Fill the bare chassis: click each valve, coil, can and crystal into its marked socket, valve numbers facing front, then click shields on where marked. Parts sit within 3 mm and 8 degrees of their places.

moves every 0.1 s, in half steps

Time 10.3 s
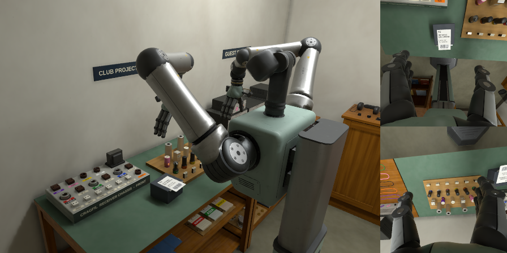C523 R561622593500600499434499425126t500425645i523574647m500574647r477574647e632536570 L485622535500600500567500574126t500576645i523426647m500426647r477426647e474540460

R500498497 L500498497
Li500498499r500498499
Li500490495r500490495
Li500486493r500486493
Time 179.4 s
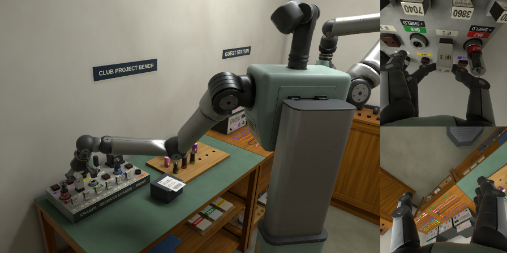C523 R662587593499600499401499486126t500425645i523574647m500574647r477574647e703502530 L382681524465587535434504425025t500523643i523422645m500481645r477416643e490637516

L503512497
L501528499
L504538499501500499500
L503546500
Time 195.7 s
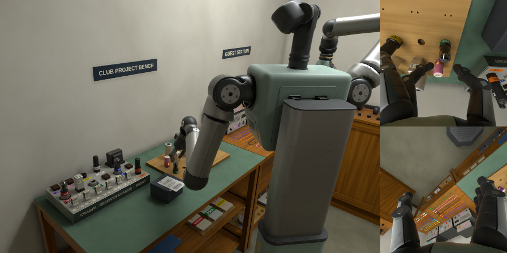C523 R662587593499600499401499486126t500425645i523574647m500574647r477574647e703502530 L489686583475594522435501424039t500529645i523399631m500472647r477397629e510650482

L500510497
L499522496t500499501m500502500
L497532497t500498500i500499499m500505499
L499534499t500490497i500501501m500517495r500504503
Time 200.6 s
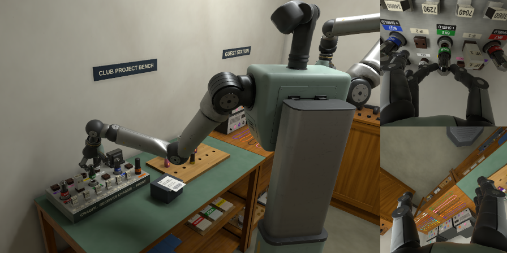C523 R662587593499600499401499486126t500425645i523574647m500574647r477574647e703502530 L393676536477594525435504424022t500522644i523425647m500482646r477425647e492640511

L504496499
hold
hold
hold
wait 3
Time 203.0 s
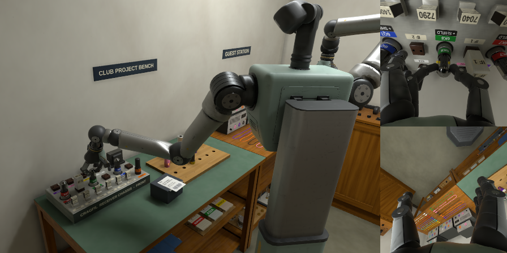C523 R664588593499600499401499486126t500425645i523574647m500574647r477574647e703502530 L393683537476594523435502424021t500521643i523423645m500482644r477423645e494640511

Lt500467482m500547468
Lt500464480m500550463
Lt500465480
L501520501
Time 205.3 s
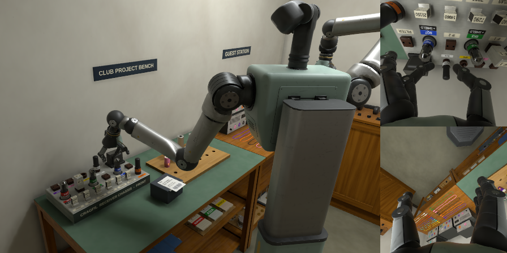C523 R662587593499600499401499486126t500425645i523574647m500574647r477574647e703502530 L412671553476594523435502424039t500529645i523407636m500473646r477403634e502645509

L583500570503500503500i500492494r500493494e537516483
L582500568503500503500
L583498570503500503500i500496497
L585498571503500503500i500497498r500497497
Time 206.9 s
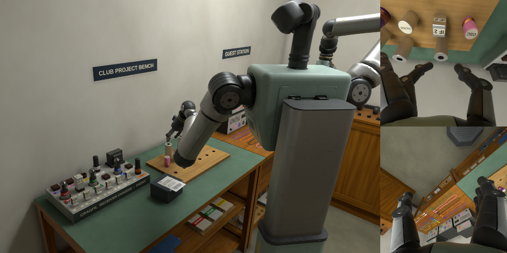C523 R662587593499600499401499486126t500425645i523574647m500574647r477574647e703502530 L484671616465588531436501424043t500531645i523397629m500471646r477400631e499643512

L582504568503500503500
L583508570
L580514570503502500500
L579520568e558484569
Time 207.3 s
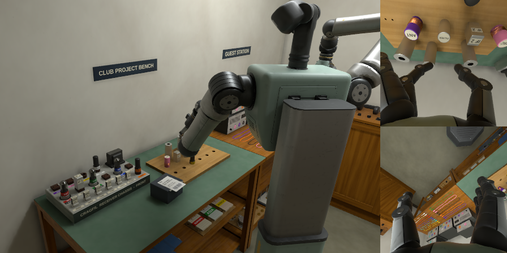C523 R662587593499600499401499486126t500425645i523574647m500574647r477574647e703502530 L501674632463587532435501424043t500531645i523397629m500471646r477400631e504638527

L578528564503500500500e566484567
L565536554
L548544540
L528544523
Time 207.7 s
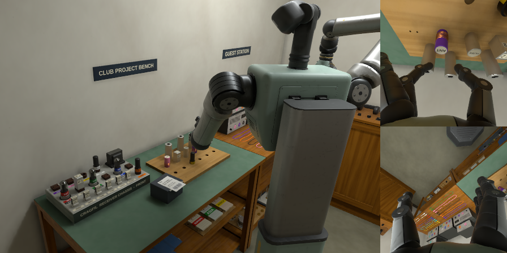C523 R663587593499600499401499486126t500425645i523574647m500574647r477574647e703502529 L514683643463587532436501423043t500531645i523397629m500471646r477400631e517636538

L511538509
L501528499
L497516497
L499506499
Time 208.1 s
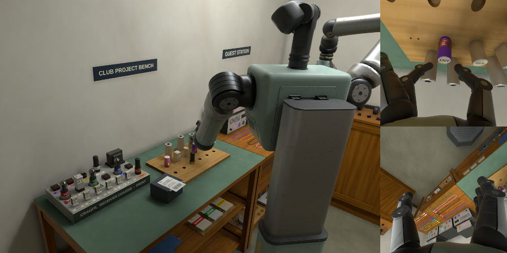C523 R663587593499600499401499486126t500425645i523574647m500574647r477574647e703502529 L515688644463587533436501423043t500531645i523397629m500471646r477400631e521636538

hold
hold
hold
hold
L497498497
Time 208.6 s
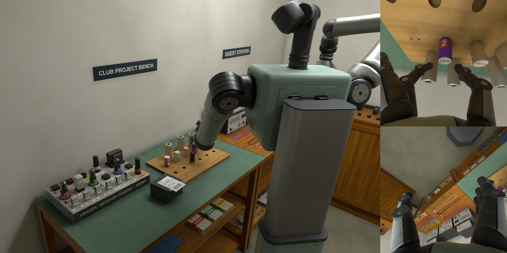C523 R663587593499600499401499486126t500425645i523574647m500574647r477574647e703502529 L515688644463587533436501424043t500531645i523397629m500471646r477400631e521636538

L496498496
L493498496
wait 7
L500498497
hold
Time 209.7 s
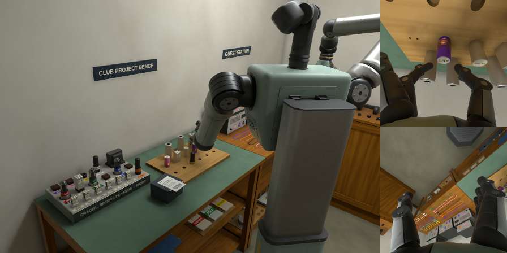C523 R663587593499600499401499486126t500425645i523574647m500574647r477574647e703502529 L515688644463587533436501424043t500531645i523397629m500471646r477400631e521636538

hold
hold
L503508497
L504516496t500498500m500502500r500497498
L504522496t500497499m500505499
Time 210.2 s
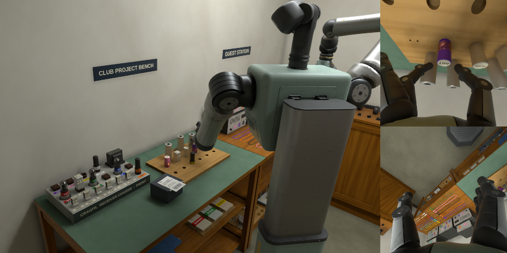C523 R663587593499600499401499486126t500425645i523574647m500574647r477574647e703502529 L515690644463587533436501424043t500531645i523397629m500471646r477400631e522637538

L501524499t500489497i500503503m500516496r500501500
L500520497t500497500i500500499m500502500r500499499
L497510497t500496501i500500499m500501501
L497504497t500494499i500500499m500510498r500499499
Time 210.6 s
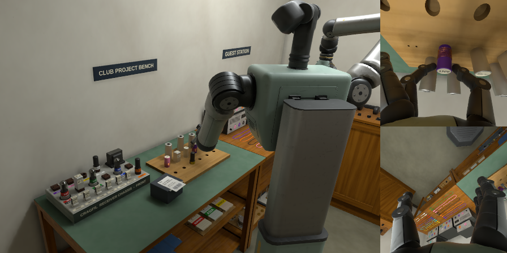C523 R663587593499600499401499486126t500425645i523574647m500574647r477574647e703502529 L516694644463587533436501424032t500526644i523399630m500477646r477398630e523637538

Lt500477491i500503503m500535484r500505504
Lt500464481i500503503m500550466r500506505
Lt500462478i500506505m500550462r500506505
L500496497t500461478i500506505m500551462r500506505
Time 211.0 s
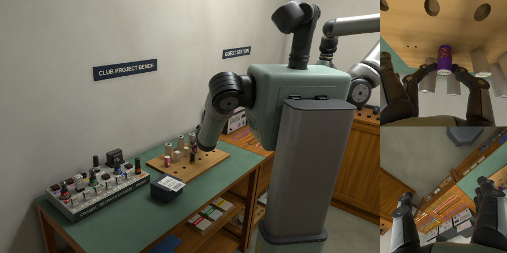C523 R663587593499600499401499486126t500425645i523574647m500574647r477574647e703502529 L516695644463587533436501424024t500523644i523402633m500481645r477403634e523637538

L500490497t500462479i500506505r500507505
L499482496i500507505r500507505
L497472497i500507504r500507504
L497462497i500507504r500507504
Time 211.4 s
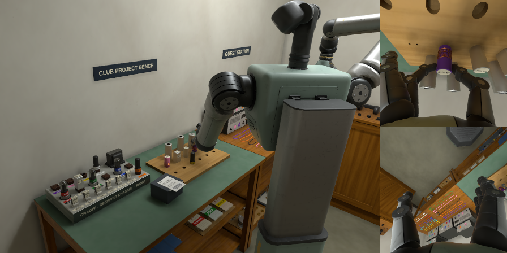C523 R663587593499600499401499486126t500425645i523574647m500574647r477574647e703502529 L516691644463587533435501424024t500523643i523410639m500481645r477411639e522637538

L496448496i500507504r500507504
L493436493i500507504r500507504
L480424486i500507504r500507503
L468416476i500507503
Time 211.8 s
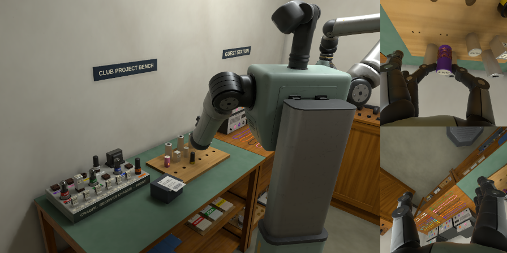C523 R663587593499600499401499486126t500425645i523574647m500574647r477574647e703502529 L514678642463587533435502424024t500523643i523418643m500481645r477419644e515635538

L451420462
L437426450
L425442442
L417454439
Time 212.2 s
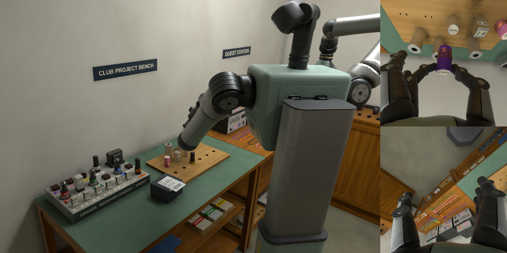C523 R663587593499600499401499486126t500425645i523574647m500574647r477574647e703502529 L501663633464587533435502424024t500523643i523423645m500481645r477422645e501635531

L413466435e453506450
L413476435e462508448
L411484433e473512442
L410488432500500500500e485516442
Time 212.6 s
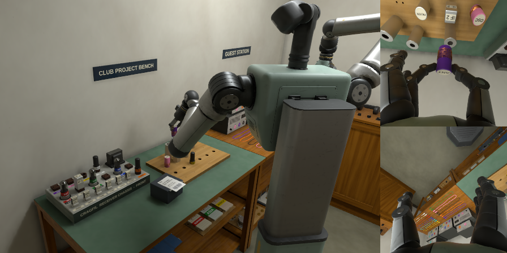C523 R662587593499600499401499486126t500425645i523574647m500574647r477574647e703502529 L482657619464587533435502424024t500523643i523423645m500481645r477422644e493637519

L413492435
L413496435
L413498435
L411498433501500501500
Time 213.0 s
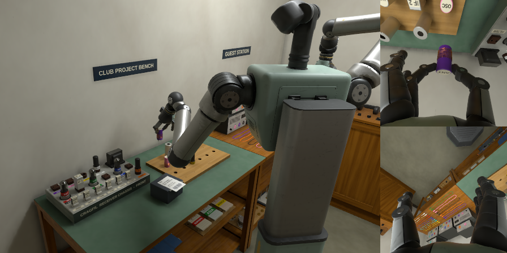C523 R662587593499600499401499486126t500425645i523574647m500574647r477574647e703502530 L462656604464587534435503424024t500523643i523423645m500481645r477422644e495642507

L411498433
L413498435
L410498432
L411496433
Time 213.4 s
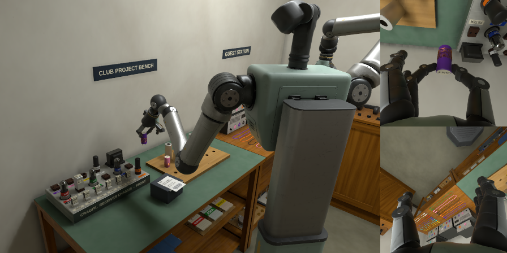C523 R662587593499600499401499486126t500425645i523574647m500574647r477574647e703502530 L443657590465587534435503424024t500523643i523423645m500481645r477422644e503646504

L410496435500500500500
L408498433
L410498432
L413498432500498500500
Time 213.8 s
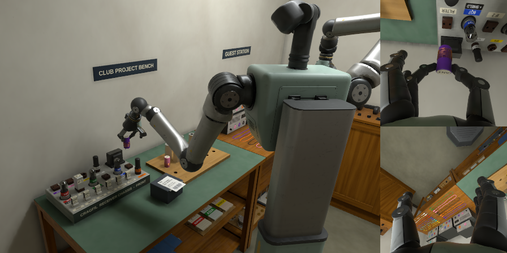C523 R662587593499600499401499486126t500425645i523574647m500574647r477574647e703502530 L423657576465587535434504425024t500523643i523423645m500481645r477422644e506646510

L413498432
L410496432
L411496433
L411498430
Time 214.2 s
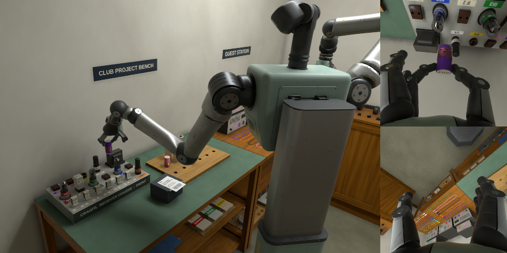C523 R662587593499600499401499486126t500425645i523574647m500574647r477574647e703502530 L404657561466587535435504424024t500523643i523423645m500481645r477422644e501642517

L411498430500500500500
L413498432
L413502432
L411504430501498501500
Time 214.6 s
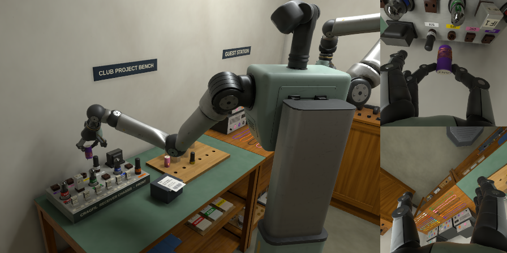C523 R662587593499600499401499486126t500425645i523574647m500574647r477574647e703502530 L384657547466587535434505425024t500523643i523423645m500481645r477422644e488634519

L414510433e432450494
L415516435
L415524432
L420534436
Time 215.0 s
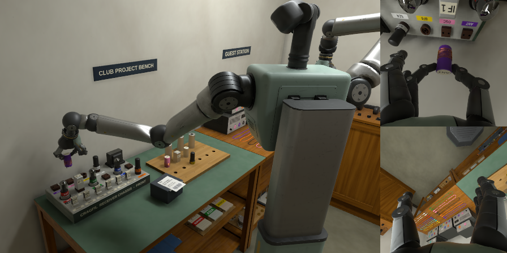C523 R662587593499600499401499486126t500425645i523574647m500574647r477574647e703502530 L365662533466587536435506425024t500523643i523423645m500481645r477422644e473622516

L435544446
L455550463
L476548479
L490540490
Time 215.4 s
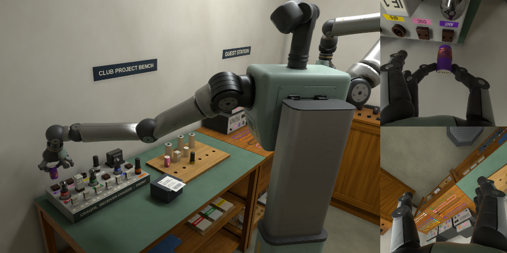C523 R662587593499600499401499486126t500425645i523574647m500574647r477574647e703502530 L354673525466587536435506425024t500523643i523423645m500481645r477422644e463614508

L499526496
L503514497500500500500
L503506497
hold
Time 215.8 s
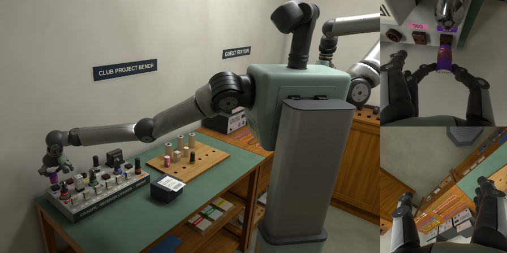C523 R662587593499600499401499486126t500425645i523574647m500574647r477574647e703502530 L353677525466587536434506425024t500523643i523423645m500481645r477422644e462613507

hold
hold
hold
hold
L504496499
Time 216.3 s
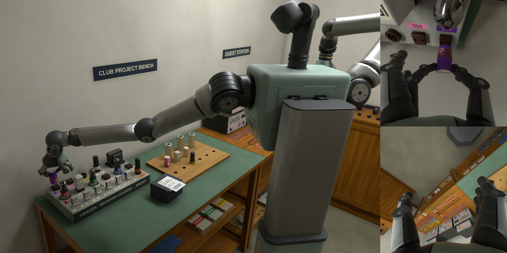C523 R662587593499600499401499486126t500425645i523574647m500574647r477574647e703502530 L353677524466587536435505425024t500523643i523423645m500481645r477422644e462613506

L507494499
hold
hold
hold
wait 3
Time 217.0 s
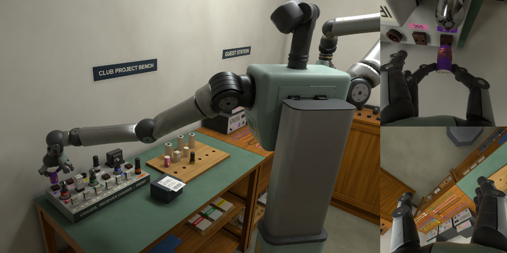C523 R662587593499600499401499486126t500425645i523574647m500574647r477574647e703502530 L354677524466587536435505425024t500523643i523423645m500481645r477422644e463614507

L503500500499494501500
L503502503497488503500
L503504503497490503500
L503506500
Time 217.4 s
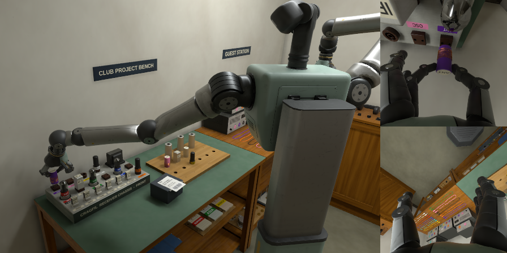C523 R662587593499600499401499486126t500425645i523574647m500574647r477574647e703502530 L354678525463587532439503421024t500523643i523423645m500481645r477422644e464616509

L503508497
L500506497
L500508497
L503510500
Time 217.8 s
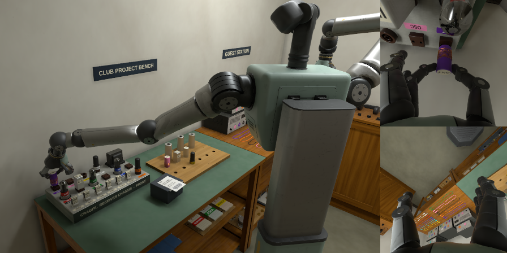C523 R662587593499600499401499486126t500425645i523574647m500574647r477574647e703502530 L354680525463587532439503421024t500523643i523423645m500481645r477422644e464615508

L504510499
L503506497
L501502499
hold
